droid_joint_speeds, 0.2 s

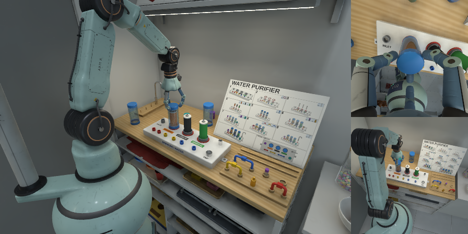R joints 45 14 113 6 48 107, 303 -303 168, 0 0 -100, -91 -41 0, 56, tips 0 -35 146, 33 19 147, -31 19 146. Torso joints 292. Base. Camera -599 -226 591, 87 -9 -48, -13 -99 -5

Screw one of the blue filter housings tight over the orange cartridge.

[-0.07, -0.14, -0.11, -0.03, 0.24, -0.56, 0.41, 0.000, -0.084, 0.000, 0.080, 0.047, -0.004, -0.078, 0.044, 0.001, 0.000, 0.000, 0.000, 0.00]
